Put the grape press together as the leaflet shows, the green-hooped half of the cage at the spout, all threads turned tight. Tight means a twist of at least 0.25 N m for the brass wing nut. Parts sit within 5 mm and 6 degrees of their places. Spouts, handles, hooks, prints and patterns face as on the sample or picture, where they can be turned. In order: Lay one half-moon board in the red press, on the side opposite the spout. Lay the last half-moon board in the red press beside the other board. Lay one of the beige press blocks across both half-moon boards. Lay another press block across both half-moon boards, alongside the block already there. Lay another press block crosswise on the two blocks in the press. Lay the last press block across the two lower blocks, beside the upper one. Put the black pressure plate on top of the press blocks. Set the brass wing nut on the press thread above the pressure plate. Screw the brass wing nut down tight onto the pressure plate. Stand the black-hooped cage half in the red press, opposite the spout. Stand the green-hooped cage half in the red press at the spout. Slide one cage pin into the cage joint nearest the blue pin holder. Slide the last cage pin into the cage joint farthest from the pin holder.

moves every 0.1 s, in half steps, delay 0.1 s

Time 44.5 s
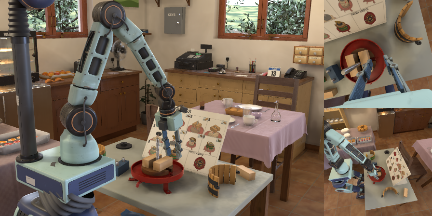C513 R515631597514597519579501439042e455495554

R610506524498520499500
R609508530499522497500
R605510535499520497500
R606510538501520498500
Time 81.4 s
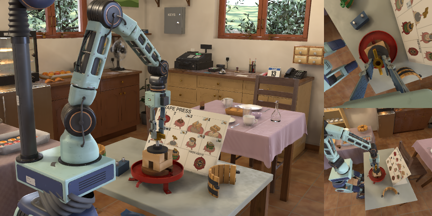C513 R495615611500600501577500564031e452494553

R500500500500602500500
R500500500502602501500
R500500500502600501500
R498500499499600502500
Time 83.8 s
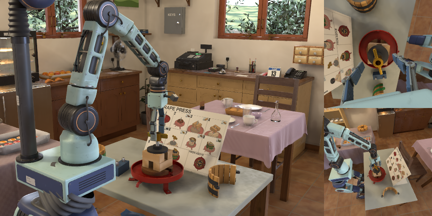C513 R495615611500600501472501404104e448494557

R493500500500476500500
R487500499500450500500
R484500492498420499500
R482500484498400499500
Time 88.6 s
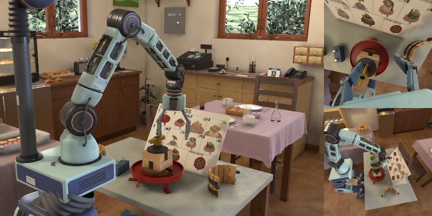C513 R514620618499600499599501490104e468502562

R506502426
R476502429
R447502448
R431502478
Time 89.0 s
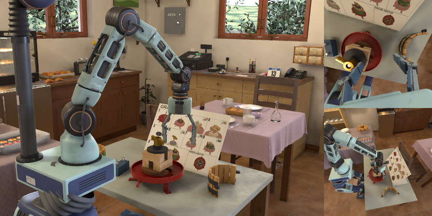C513 R516621603499600500599501489104e465499555

R430504513
R439502537
R445502536
R449500522
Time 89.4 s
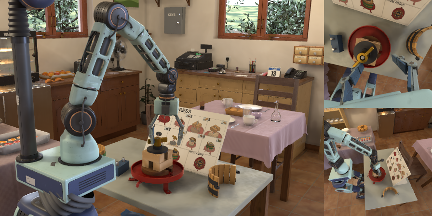C513 R503621604500600500599500490103e457495554

R465500526
R482500533
R492502524
hold
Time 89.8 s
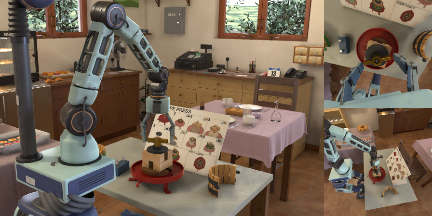C513 R495621610500600499599500490104e455495556

hold
R502500501
R502500501500500500471
hold
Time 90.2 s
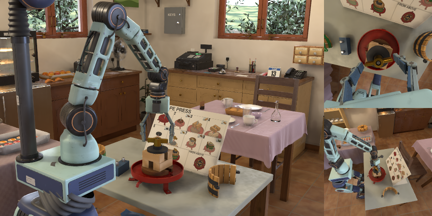C513 R495621611499600499599501490104e455495557

hold
hold
hold
hold
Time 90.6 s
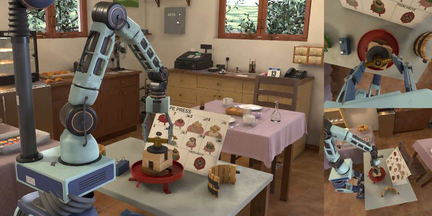C513 R495621611500600499599500490090e455495557

hold
R500500500503504499500
R500500500503508499500
R502500501501514498500
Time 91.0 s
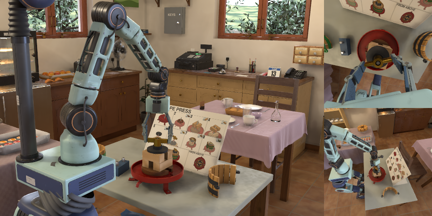C513 R495621611500600501599500488089e455495556

R502500501500522500500
R502500501500530500500
R502500501500532500500
R502500501500528500500
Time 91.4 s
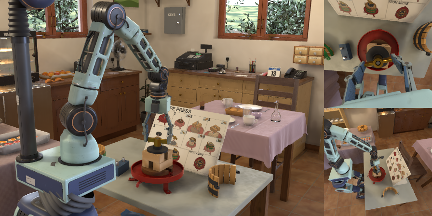C513 R495621611500600501595500470089e454495557

R500500500500524500500
R500500500500522500500
R500500500500520500500
R500500500501520498500
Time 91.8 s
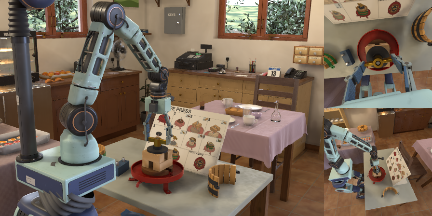C513 R495621611500600500589500454089e454495557

R500500500501522498500
R500500500500524500500
R500500500500524500500
R500500500500520500500
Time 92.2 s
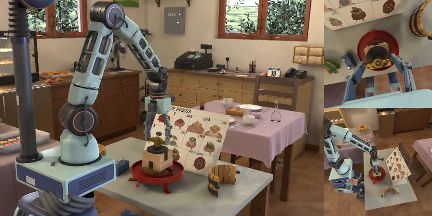C513 R495621611500600501583500444090e453495557

R500500500500494500500
hold
hold
hold
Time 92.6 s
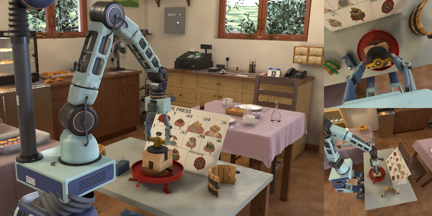C513 R495621611500600501582500443089e453495557

hold
R500500500500496500515
hold
hold
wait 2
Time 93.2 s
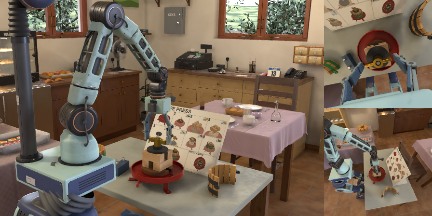C513 R495621611500600501583500444105e453495557

hold
R500494500
R500484500
R506472499
R515466498
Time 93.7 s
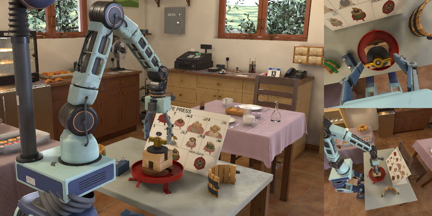C513 R495620611500600501583500445104e452495557

R536468494
R565474491
R586488487
R595508484
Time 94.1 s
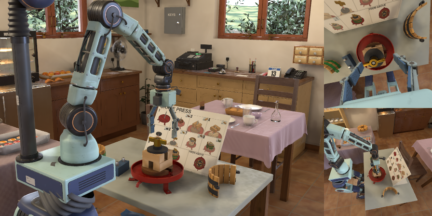C513 R503613610500600501583500445104e453495555

R597524480
R597536480498502499500
R593542483
R590546483500502500500
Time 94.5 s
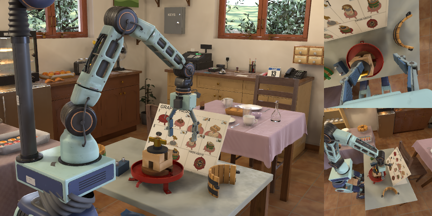C513 R524617606500600500583501444104e466500559

R588548484500502500500
R588552484
R580554489
R567556490
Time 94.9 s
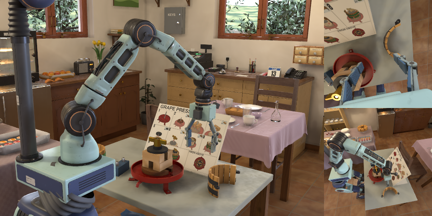C513 R543628603498600500582501443104e482511562

R546550494
R525538497
R510522499
hold
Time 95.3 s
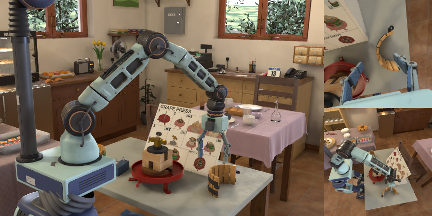C513 R554638601499600500582501443104e492519564

hold
hold
hold
R499510502500502500460
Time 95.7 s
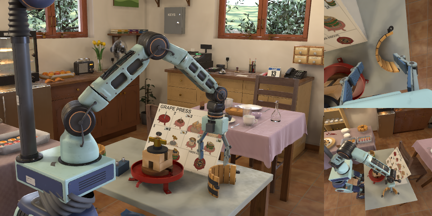C513 R554639601499600500582501443104e492520564

R499520502501504498460
R497530501501504498460
R497532501500502500460
R497528501500502500460
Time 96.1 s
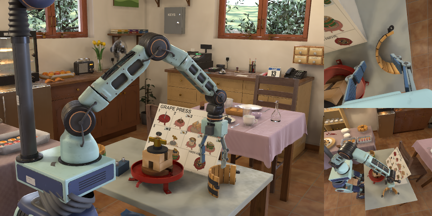C513 R554643601500600501581500441081e493521565

R501520503500500500460
R500512500500500500500
R500508500
hold
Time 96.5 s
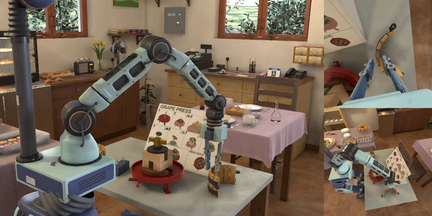C513 R554648602500600500581500441026e494523566

hold
hold
R500500500500500500473
hold
hold
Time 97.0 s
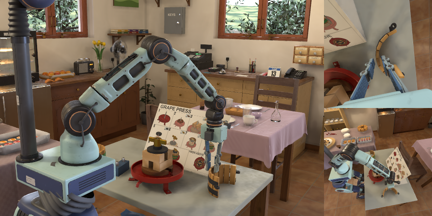C513 R554648602500600500581500441026e495524566

hold
hold
hold
R500494500
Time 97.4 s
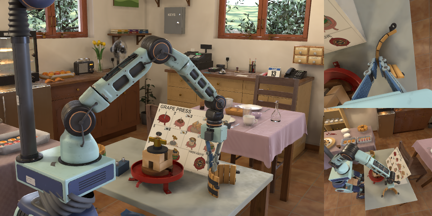C513 R554648602500600500581500441009e495524566

R500482500
R499462506500504500500
R497440517498510499500
R495426535499522497500
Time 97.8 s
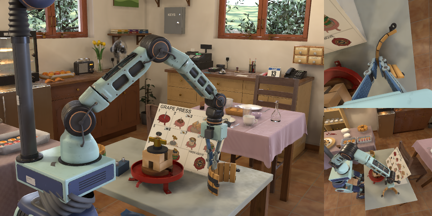C513 R553645602500600501580501440009e493522565

R489430552501536498500
R481440568500548500500
R477454578500554500500
R472462584500556500500
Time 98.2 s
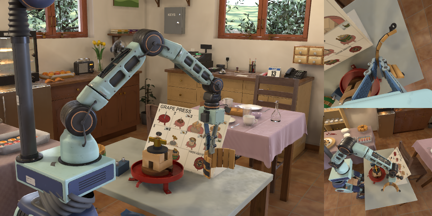C513 R551630612500600500562500422009e486517570

R466470580500558500500
R459474581501558498500
R451478578499558497500e470500538
R443480568499556497500e466496533
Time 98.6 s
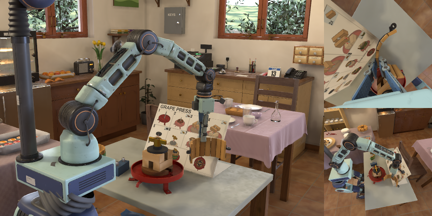C513 R543623630500600500524500403009e480518580

R435484556500556500500
R426486536502556501500
R420490511500552500500
R419496483500552500500
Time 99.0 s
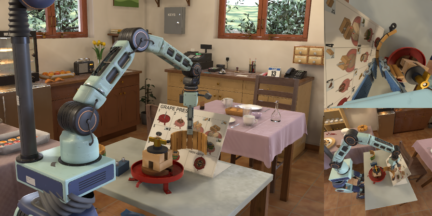C513 R529620642500600500482500402009e471515586

R419504459500552500500
R432514446500542500500
R447526446499530502500
R465532457498518503500
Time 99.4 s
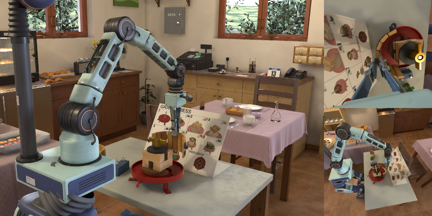C513 R513621635501600501448501415009e459506581

R483530475
R495520490
R498508496
R500502500
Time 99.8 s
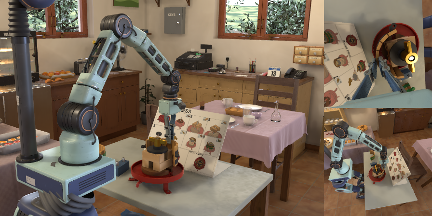C513 R508627629500600500441500419009e458505580

hold
hold
R498510496
R496522495501502498500
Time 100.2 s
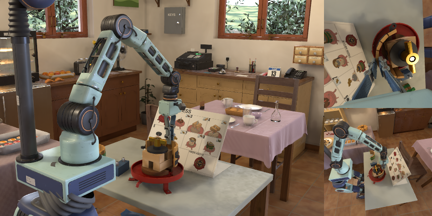C513 R508628629500600500441500419009e458505580

R494526494
R494522491500500500500
R494518491
R496514495
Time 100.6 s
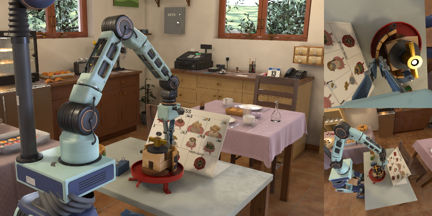C513 R507633627501600500441501420009e459506581

R497508498
R498504499
hold
hold
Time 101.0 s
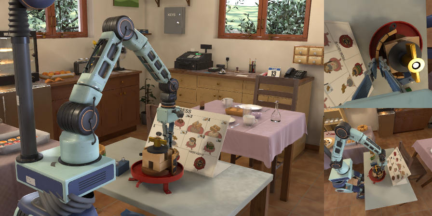C513 R506635627500600500441500419009e459506582

hold
R500500500500500500510
R500500500500500500507
hold
hold
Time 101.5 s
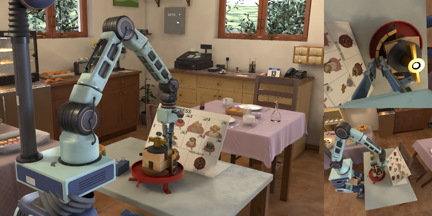C513 R506635627500600500441500419016e459506582

R500494500
R501484498
R498470499
R494458501
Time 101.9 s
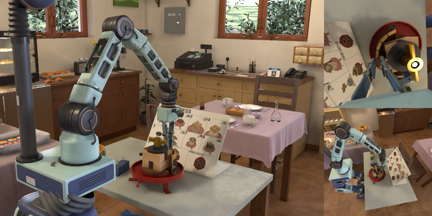C513 R506634627500600500441500420016e459506581

R479454511
R457454523
R434464534
R418478541
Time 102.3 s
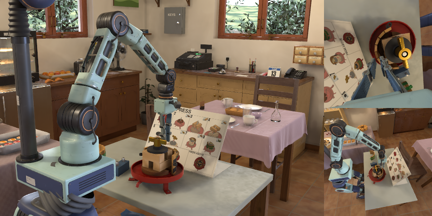C513 R502624629500600500441500419016e453502577

R410492546
R408504549
R409512547
R409516544
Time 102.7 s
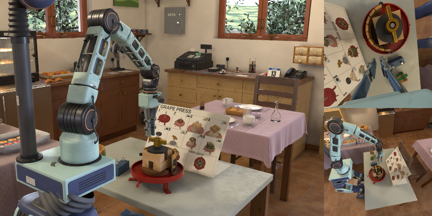C513 R483622638501600500441500419016e446500578

R409516544
R408518546
R408516546
R408516546
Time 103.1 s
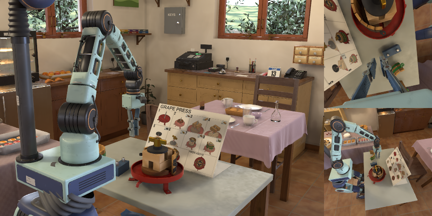C513 R463625648501600500441500419016e439502583

R408516546502498501500
R408516546
R409516544
R409520544
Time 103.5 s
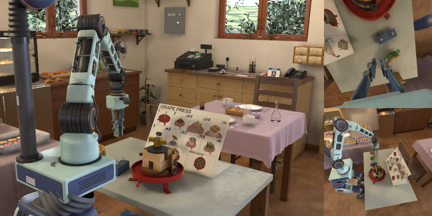C513 R446629657500600500441500419016e432505589

R418526541
R428532536
R446532526
R472528515
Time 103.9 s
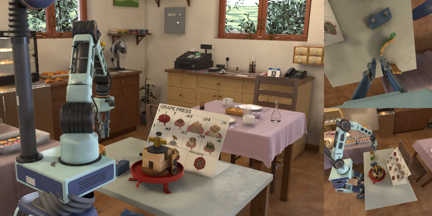C513 R425634666500600500441500419016e424511597

R490520505
hold
hold
hold
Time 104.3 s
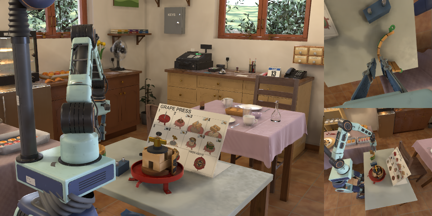C513 R421639668500600500441500419016e423514600

hold
R500506500500500500511
R498514499
R498518496499500502500
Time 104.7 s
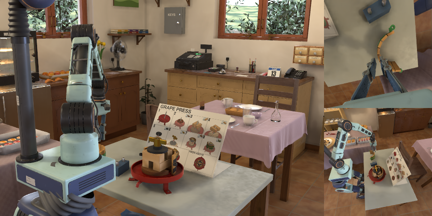C513 R421639668500600500441500419018e423514600

R498518496
R499520497
R499522497
R499524497
